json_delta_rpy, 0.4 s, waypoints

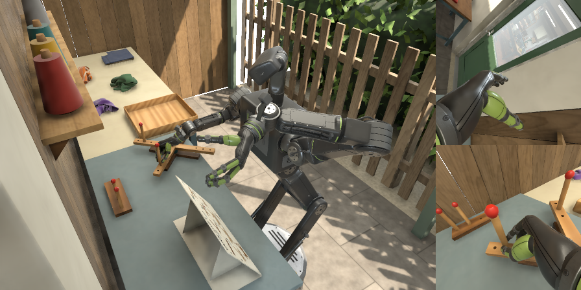R 423 -385 95, 56 46 -69, 64 -76 0, 4, tips 15 32 124, 16 58 125, 7 45 63, -10 43 56, -22 42 51. L 486 333 649, 97 -26 -2, -24 -91 33, 96, tips 15 12 123, 21 -106 124, 4 -106 125, -13 -107 122, -28 -104 102. Base. Camera 735 893 1151, -36 -71 -60, -88 47 -2

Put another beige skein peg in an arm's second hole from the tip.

{"right": {"position": {"x": 0.0, "y": -0.2, "z": -4.1}, "rotation": {"roll": 0.0, "pitch": 0.1, "yaw": 0.0}, "grip": 0.00, "thumb": {"thumb_x": 0.8, "thumb_y": 14.4, "thumb_z": -4.8}, "index": {"index_x": 2.0, "index_y": -14.1, "index_z": -5.1}, "middle": {"middle_x": 0.0, "middle_y": 0.0, "middle_z": -0.2}, "ring": {"ring_x": -0.1, "ring_y": 0.2, "ring_z": -0.1}, "little": {"little_x": 0.4, "little_y": 0.0, "little_z": -0.1}}, "left": {"position": {"x": 0.2, "y": -0.1, "z": 0.0}}}
